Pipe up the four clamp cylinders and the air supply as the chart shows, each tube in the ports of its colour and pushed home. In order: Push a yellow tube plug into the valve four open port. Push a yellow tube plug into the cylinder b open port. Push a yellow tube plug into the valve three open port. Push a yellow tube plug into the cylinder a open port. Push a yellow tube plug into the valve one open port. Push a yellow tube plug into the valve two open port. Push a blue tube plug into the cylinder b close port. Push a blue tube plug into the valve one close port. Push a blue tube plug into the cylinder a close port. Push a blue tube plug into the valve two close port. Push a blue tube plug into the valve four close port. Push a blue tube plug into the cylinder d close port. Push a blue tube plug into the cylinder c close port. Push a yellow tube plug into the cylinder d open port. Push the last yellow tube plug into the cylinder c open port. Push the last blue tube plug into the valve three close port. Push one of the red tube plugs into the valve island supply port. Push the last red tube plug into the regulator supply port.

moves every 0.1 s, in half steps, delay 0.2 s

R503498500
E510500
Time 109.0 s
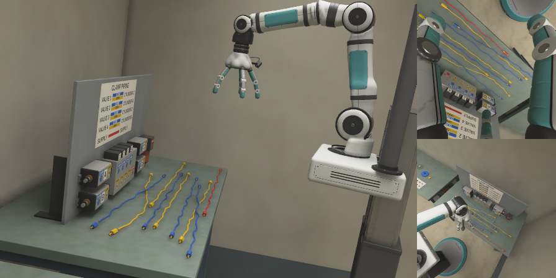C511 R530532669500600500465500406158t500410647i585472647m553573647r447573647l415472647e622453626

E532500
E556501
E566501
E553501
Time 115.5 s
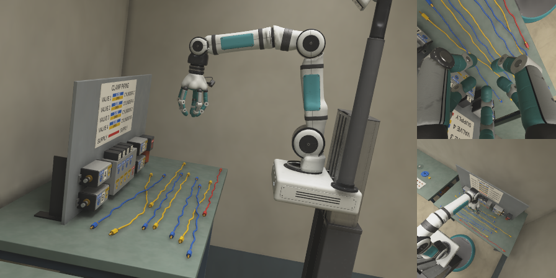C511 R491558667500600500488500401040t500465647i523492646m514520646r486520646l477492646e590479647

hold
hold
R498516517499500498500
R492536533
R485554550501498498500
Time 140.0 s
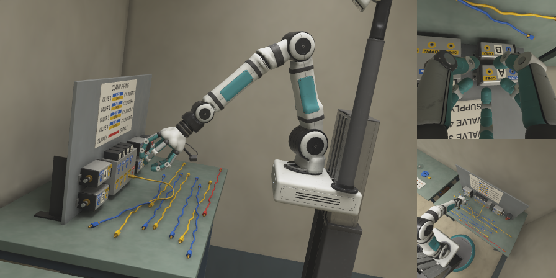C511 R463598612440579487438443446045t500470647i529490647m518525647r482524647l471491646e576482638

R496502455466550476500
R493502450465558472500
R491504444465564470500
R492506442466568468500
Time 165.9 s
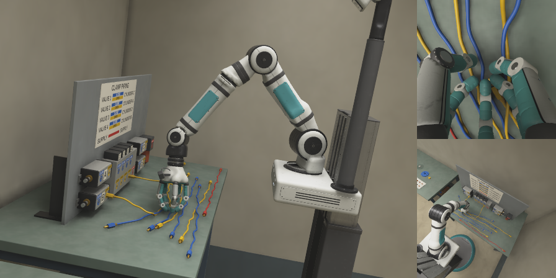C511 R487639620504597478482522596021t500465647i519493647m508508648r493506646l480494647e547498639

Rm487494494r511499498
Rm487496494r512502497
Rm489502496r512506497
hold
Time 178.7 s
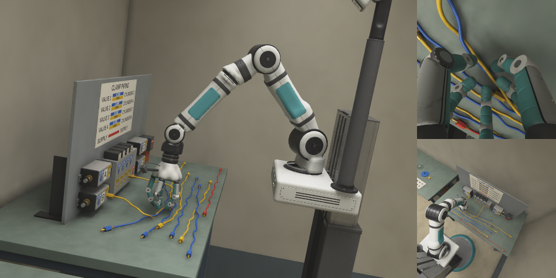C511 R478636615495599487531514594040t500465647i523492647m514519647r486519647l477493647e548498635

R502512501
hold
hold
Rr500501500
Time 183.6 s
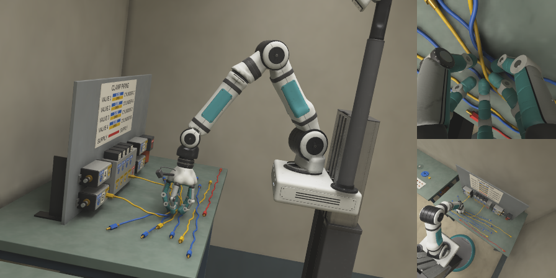C511 R492636613495599487532514594024t500465647i523492647m509507647r490508648l477493647e555493634

Rm504508500r496508500
Rm504507500r496507500
Rm503505499r497504499
Rm501502499r499502499
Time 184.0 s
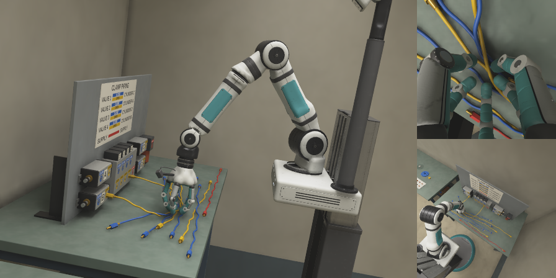C511 R492637613495599487532514594037t500465647i523492647m513518648r487518648l477493647e555493634

hold
Rr500500499
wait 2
R502488499
R501478502500498500500
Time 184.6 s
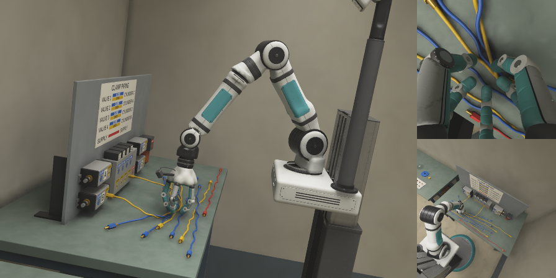C511 R492637613495599487532514594040t500465647i523492647m514519647r486520646l477493647e555493634

R497472513502490501500
R491472527505482503500
R486478539506474500500
R484488546506470498500
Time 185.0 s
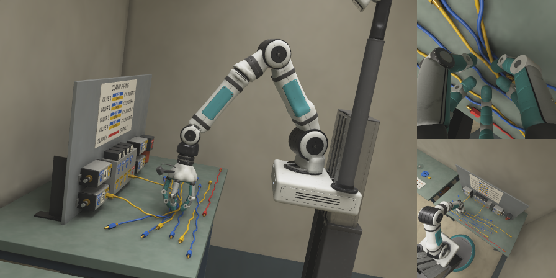C511 R491632615495599488527513595040t500465647i523492647m514519647r486520646l477493647e558491636

R484494548508470498500
R484498548510470497500
R486498539508478498500
R491500529503488497500
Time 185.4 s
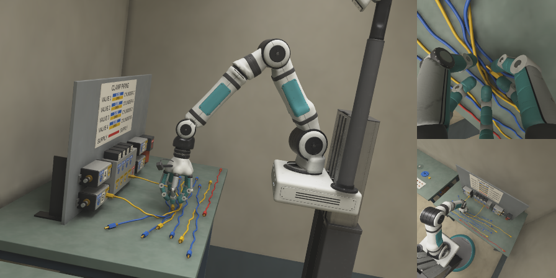C511 R487630626499600493503507600040t500465647i523492647m514519647r486520646l477493647e556492639

R496498518502494499500
hold
hold
hold
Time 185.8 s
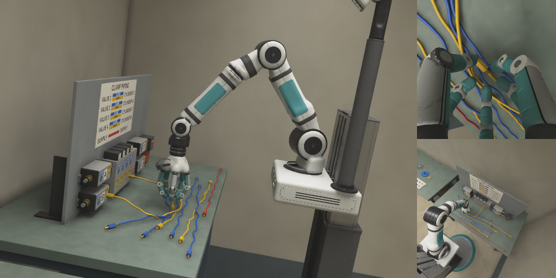C511 R485630630500600495497505600040t500465647i523492647m514519647r486520646l477493647e554493640

R506510513485498498500
R509520525470494498500
R511522532465494499500
R510520528467494501500
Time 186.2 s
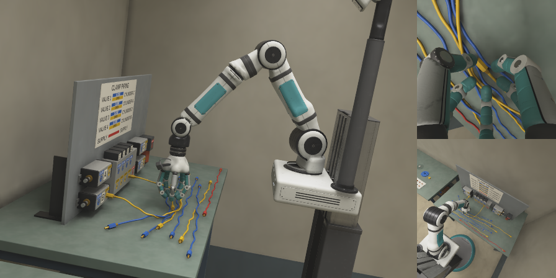C511 R486633632502599485495515599040t500465647i523492647m514519647r486520646l477493647e553494643

R507518519479496499500
R502516508
R502514501
R502512501
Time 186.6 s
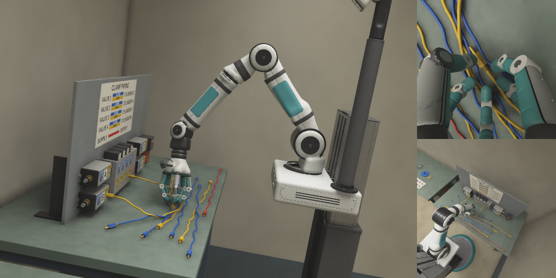C511 R487636635503595469492531595040t500465647i523492647m514519647r486520646l477493647e549497649

R502506501
hold
hold
Rm495493500r506493500
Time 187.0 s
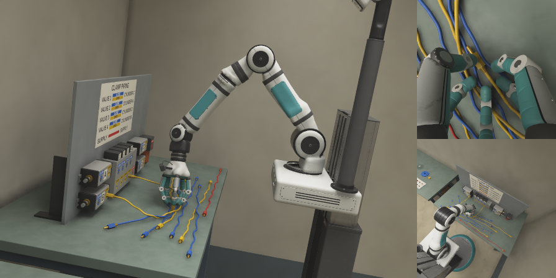C511 R487638635503595470492530595039t500465647i523492647m514519647r486519646l477493647e548498649

hold
R502502499m494493500
Rm494493500r505493500
Rm494493499r505493499
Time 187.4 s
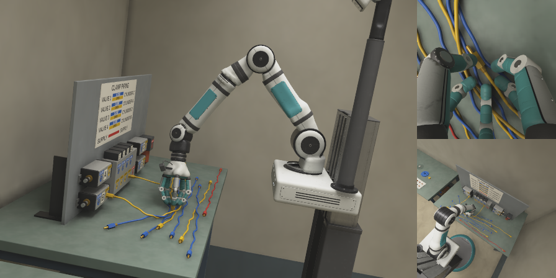C511 R487639635503595470492530595029t500465647i523492647m510513647r490513646l477493647e548498649

Rm495493498r506493499
hold
Rr505497498
hold
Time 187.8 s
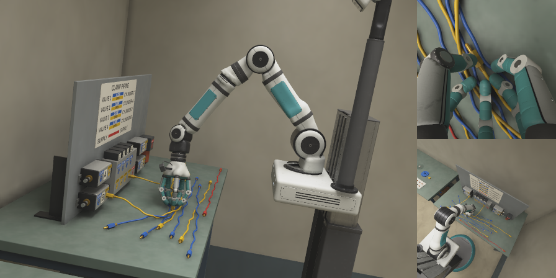C511 R487639635503595470492531595022t500465647i523492647m509507648r492507647l476493647e548498649

hold
R502492501
R501484502499498502500
R501478502
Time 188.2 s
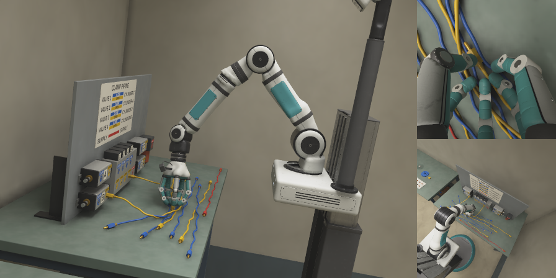C511 R487638635503595470492531595021t500465647i523492647m509506647r492506647l476493647e548498649

R501474504
R499472502
R494474502500502500500m495499498
R482480503500504500500
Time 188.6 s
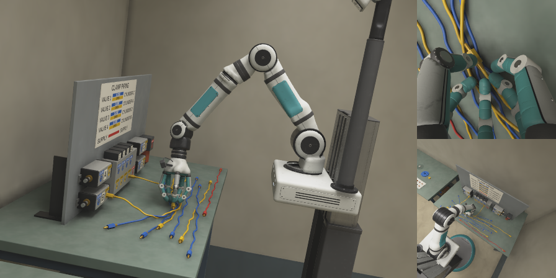C511 R487634636502595469491531595021t500465647i523492647m509506647r492506647l477493647e551495649

R472488504500508500500
R468498503500510500500
R468502503500508500500
R468506503498508501500
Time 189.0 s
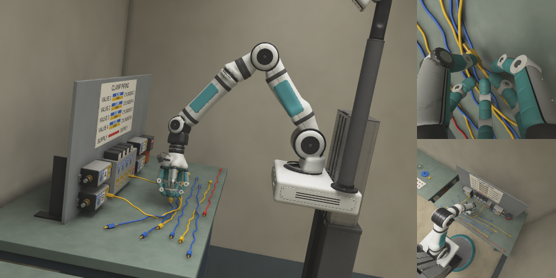C511 R481631636501595469496531595021t500465647i523492647m509506647r492506647l477493647e550496649

R469510502498508501500
R480516503500506500500
R492520502500504500500
R499522502501504502500
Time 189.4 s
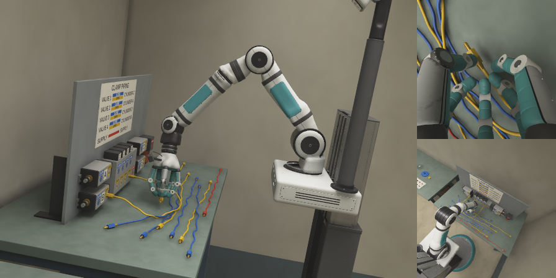C511 R475633636500595469501531595021t500465647i523492647m509506647r492506647l477493647e545500650

R499522502
hold
hold
R502498501
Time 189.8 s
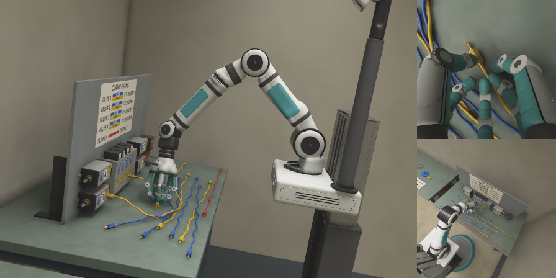C511 R474638636499595469503531595021t500465647i523492647m509506647r492506647l477493647e543502650

hold
hold
hold
Rm502509501r497508501
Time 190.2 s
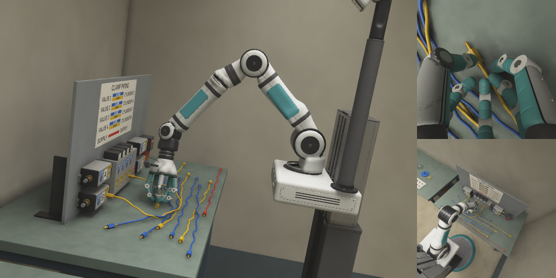C511 R474638636498595469503531595021t500465647i523492647m509506647r492506647l477493647e543502650

hold
Rm503509501r497508501
Rm504508500r496508500
Rm505507500r495507500
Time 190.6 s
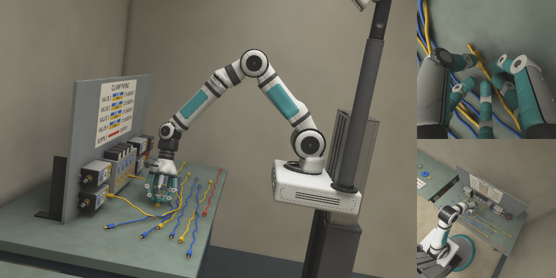C511 R474638636498595469503531595031t500465647i523492647m511515648r490514648l477493647e543502650

Rm503504499r497505499
hold
hold
hold
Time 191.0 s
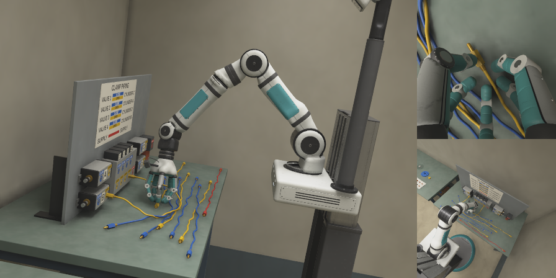C511 R474638636498595469503531595040t500465647i523492647m514519647r486519647l477493647e543502650

R501474489514504498500
R501452475528506496500
R501440466534506497500
R502446470532506497500
R500466484522504498500
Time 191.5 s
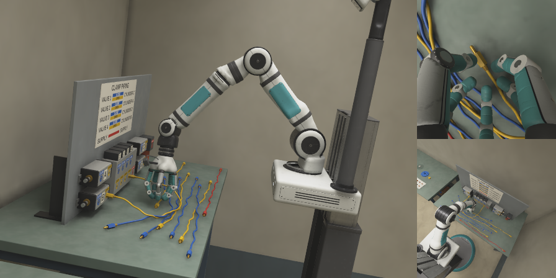C511 R474632633499598482506518598040t500465647i523492647m514520647r486520647l477493647e548497643

R501488496
hold
hold
R503520503
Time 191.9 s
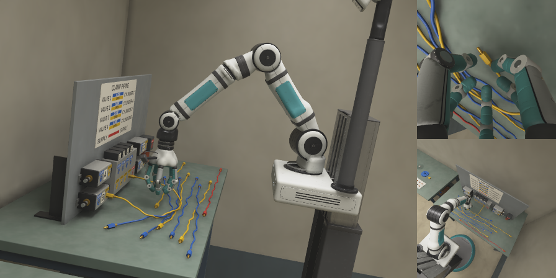C511 R474626630500600495509505599040t500465647i523492647m514520647r486520647l477493647e550496640

R502542506
R500548508501498502500
R500538506
R503526503
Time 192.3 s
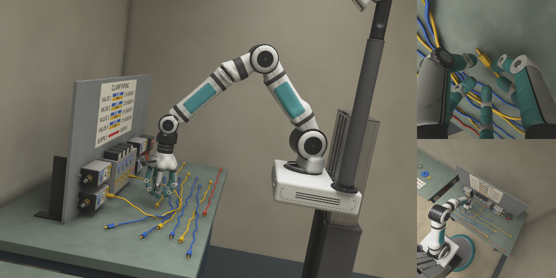C511 R474632631500600495509505600040t500465647i523492647m514520647r486520647l477493647e546499640

R502518501
R502514501
R502510501
R502506501
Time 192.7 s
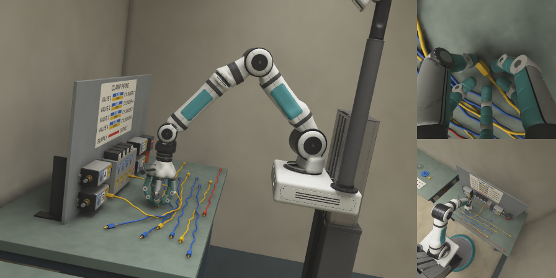C511 R474639631500600495508505600040t500465647i523492647m514520647r486520647l477493647e544501640

Rt500501500
hold
Rt500501500
Ri496501500m497497500r502496500l504501500
hold
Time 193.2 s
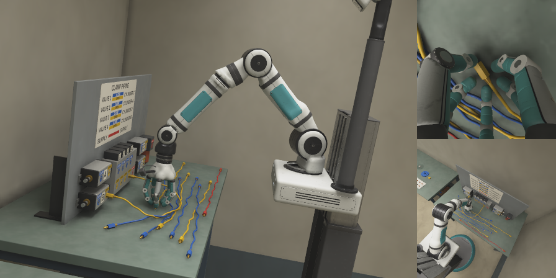C511 R474639631499600495508505600039t500466647i523492647m514520647r486520647l477493647e543502640

Ri496501500m497497500l505501500
Ri497501500m498497500r503497500
Rm498496500r503497500
Ri498501500m498496500r503497500
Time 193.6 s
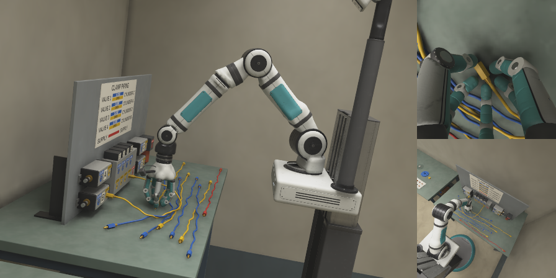C511 R474639631499600495508506600034t500466646i519494647m512516647r488516647l481494647e543502640

Rm497496500r502496500
hold
Rm499498499l501500500
Rm499499499
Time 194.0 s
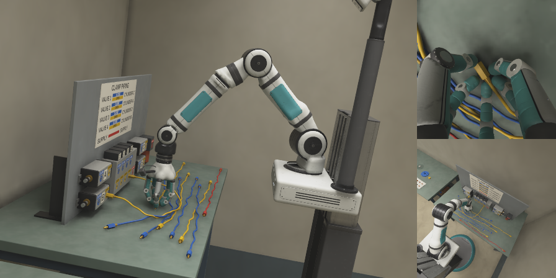C511 R474639631499600494508506600028t500466646i517494647m509512648r491512647l482494647e543502640

Rt500501499
hold
Rt500502499
R503500503498502501500t500500501i498500500m498498500r502498500l502501500
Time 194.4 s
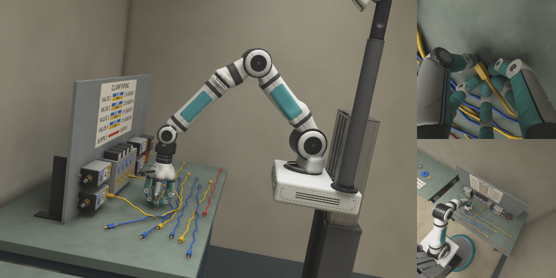C511 R474639631499600495508505600027t500465646i517494647m509512647r491512647l483494647e543502640

R504500505480502501500t500503501i495502500m496495500r504495500l506502500
R505498509459500503500t500504500
R504494514447500504500t500501500i495502500m498498499r502499499l506502499
R503494512441500506500t500503499i496501498m495496497r505496497l505502498
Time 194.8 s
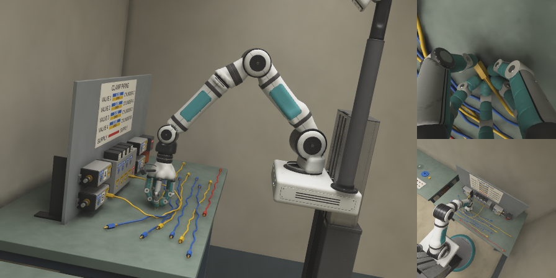C511 R474639631498597475508525597023t500468647i514495648m508509648r491509649l486495648e543502644

R501490510441500506500t500507497i489503493m491490492r510490492l512504493
R501488510446500506500t500512496i483505489m487484488r514484488l518506489
R502490508464500506500t500512495i481506487m486483486r515483486l520507486
R501494504484500502500i481507488
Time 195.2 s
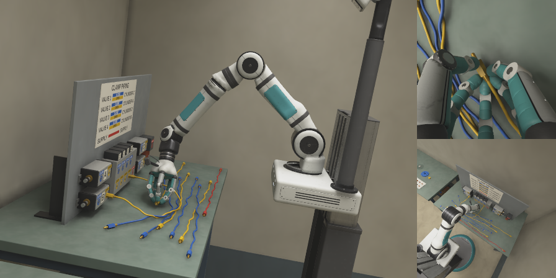C511 R474637632495582443507558581015t500474644i513495647m508507647r492506647l487495647e540506657

Rm486486488r514486488
Rl516508490
Rt500502500
hold
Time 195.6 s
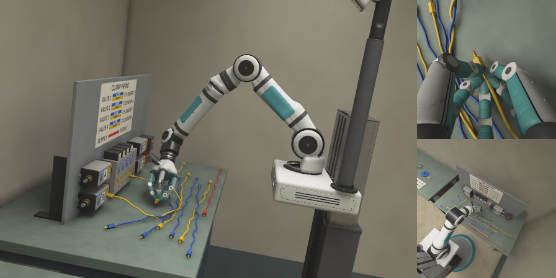C511 R474636632494578437506563577009t500480642i510494646m507505646r493504647l491494646e539507659

R502496501496500501500t500507497i477510483m482480481r518480481l523511483
R503488503484500502500t500517489i465514468m475470465r525470464l534515467
R504480505476500502500t500522485i460515460m472467456r528467456l539517459
R502474506480500503500r528467456
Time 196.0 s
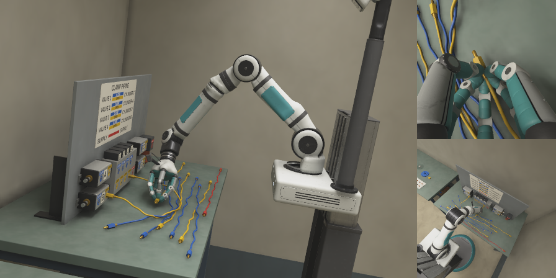C511 R474635632494574433506567574007t500482641i510494646m507504646r493504646l491494646e539508660

R501472504488500501500t500518489
R502476501
R502484501498500501500i461515459l540515458
R502490501
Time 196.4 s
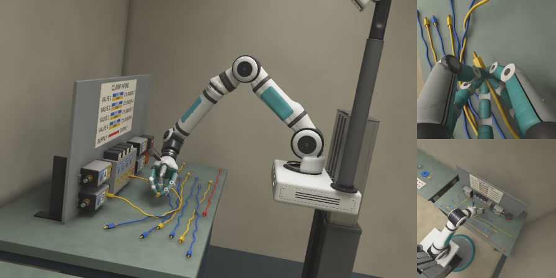C511 R474630633493567426505574567004t500486639i509495646m506504646r493504647l491495646e539508662

hold
hold
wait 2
R502478501506506500500
R503456503516514498500
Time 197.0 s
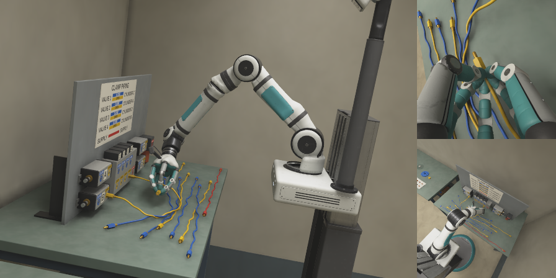C511 R474629633493567426505574567004t500486639i509495646m506504646r493504647l491496646e540508662

R502442508528528495500
R502442514535542492500
R499448521535552492500
R497458526532556495500
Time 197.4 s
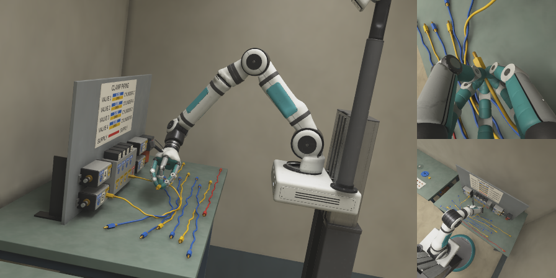C511 R473619635482580442522561576004t500486639i509495646m506504646r493504647l491496646e553495656

R494472533527558499500
R491482536522560504500
R488494539519560507500
R485502537515558508500r528466456
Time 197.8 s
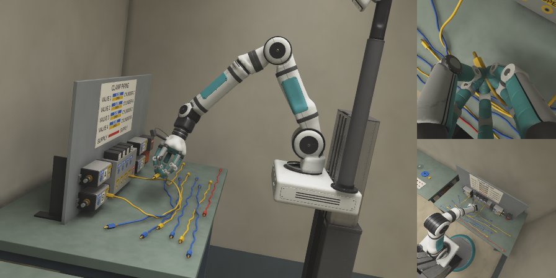C511 R472613641467588467551546572004t500486639i509495646m506504646r493504647l491496646e566486650

R487508528509548510500i460515459
R489510520503536512500
R492512517503530510500r529465456
R492514517502530508500m472466456
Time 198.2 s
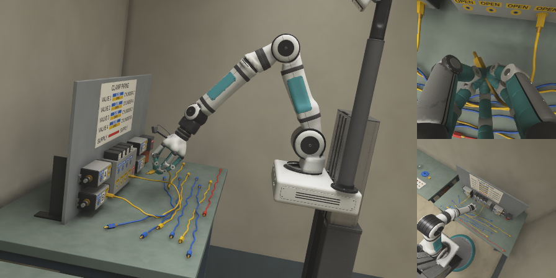C511 R468614649452587491573545551004t500486639i509495646m506504646r494505647l491495646e568485648

R484520519498538515500r529464456
R477532523496550524500i460515458l540516457
R475542523493550527500m471465456r530463456
R474544518488542526500t500516489r530463455
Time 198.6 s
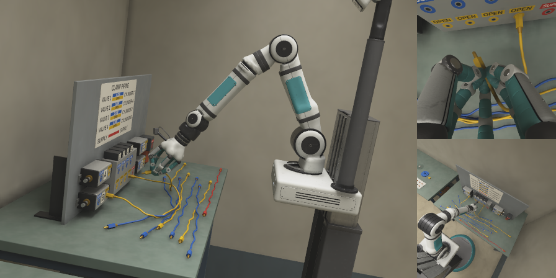C511 R463619653442581507579555526004t500486639i509495647m507504647r494504647l491495647e563488646

R472544512488534524500m470465455
R473542507492522517500r530463454
R478534504496510507500m470465454l540517456
R488518503497504503500
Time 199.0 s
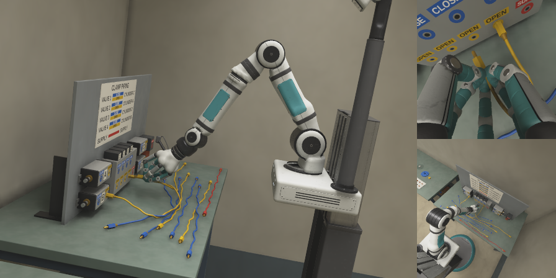C511 R457627656433572517574568503004t500486639i509494647m507503648r494504648l491495647e551495645

hold
hold
R491494505500502494500
R479490506499504488500
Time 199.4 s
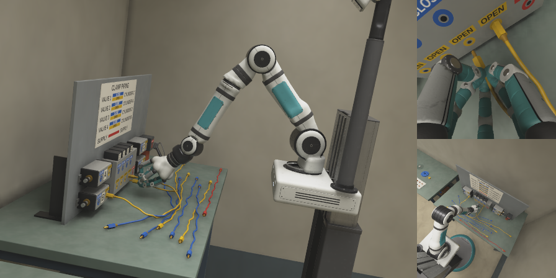C511 R455631656432571517572569500004t500486639i509494647m507503648r494504648l491494647e548497645

R480492503
R490496503499502496500
R495498504
R497500503
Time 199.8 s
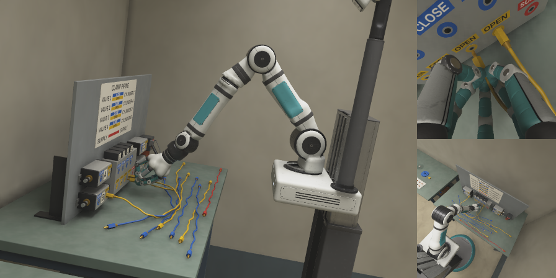C511 R451630657437575518576565498003t500486639i510494647m507503648r494504648l491494647e547498645

R495500504
R494498502
hold
hold
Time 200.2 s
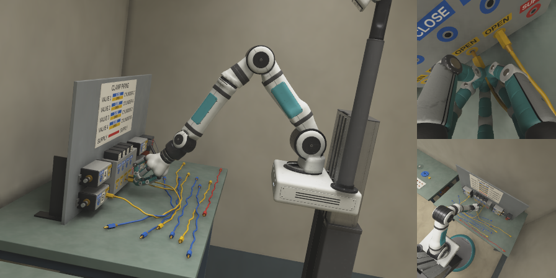C511 R450630657437575518576565498003t500486639i510494647m507503648r494504648l491494647e547499645

R495498504
R489498505
R487496506
R485498504
